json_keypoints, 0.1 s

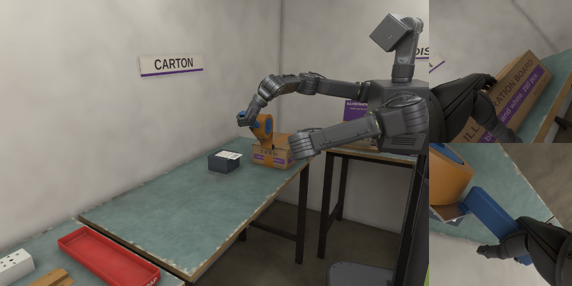R 634 105 275, 95 -15 -29, -18 50 -85, 1, tips 38 17 105, 16 30 67, 5 32 68, -8 24 65, -17 25 64. L 392 -170 73, 41 -33 -85, -64 56 -53, 81, tips 13 21 98, 18 -102 97, 4 -103 98, -10 -101 96, -24 -97 78. Base. Camera 329 1163 531, 34 -89 -30, -94 -34 -4
{"right": {"points": [520.9, 122.7, 309.3, 636.2, 99.1, 283.7, 632.4, 109.9, 265.6], "thumb": [38.0, 16.6, 104.7], "index": [16.2, 29.5, 67.4], "middle": [4.8, 31.7, 67.7], "ring": [-7.6, 23.6, 65.0], "little": [-16.6, 25.0, 64.4]}, "left": {"points": [343.3, -130.2, 175.4, 360.5, -141.4, 46.9, 424.5, -198.2, 99.8], "thumb": [12.9, 20.9, 97.6], "index": [18.0, -101.6, 96.8], "middle": [3.6, -102.9, 98.2], "ring": [-10.4, -100.7, 96.0], "little": [-24.0, -97.2, 78.4]}, "base": [0.0, 0.0, 0.000]}

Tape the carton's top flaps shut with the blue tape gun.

{"right": {"points": [522.1, 127.0, 308.8, 637.0, 103.7, 281.5, 633.2, 113.3, 264.4], "thumb": [35.0, 24.9, 105.0], "index": [16.0, 28.3, 60.1], "middle": [5.0, 30.4, 58.2], "ring": [-7.7, 22.5, 57.3], "little": [-13.7, 23.6, 56.9]}, "left": {"points": [345.9, -132.1, 170.6, 360.1, -140.8, 41.5, 425.4, -198.5, 91.8], "thumb": [12.9, 21.0, 97.5], "index": [18.1, -92.0, 101.5], "middle": [3.6, -91.0, 102.4], "ring": [-10.5, -98.5, 97.1], "little": [-23.9, -97.2, 78.4]}, "base": [0.1, 0.1, 0.000]}
